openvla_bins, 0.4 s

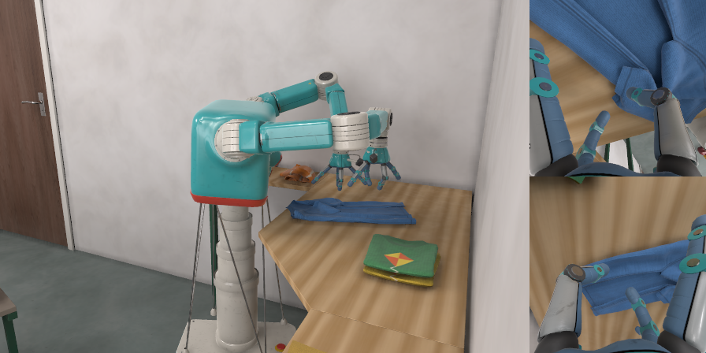R 356 25 1409, 0 96 27, -41 -25 88, 34, tips 0 -24 123, 96 0 108, 0 24 123, -96 0 108. L 279 34 1628, 0 96 27, -6 27 -96, 35, tips 0 24 123, 96 0 108, 0 -24 123, -96 0 108. Base. Camera 564, 0 -96 -28

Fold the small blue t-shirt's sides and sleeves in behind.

128 128 128 128 128 128 69 128 128 128 128 128 128 128 128 128 128 128 128 111 141 144 120 110 122 71 128 128 128 128 128 128 128 128 128 128 128 128 128 128 128
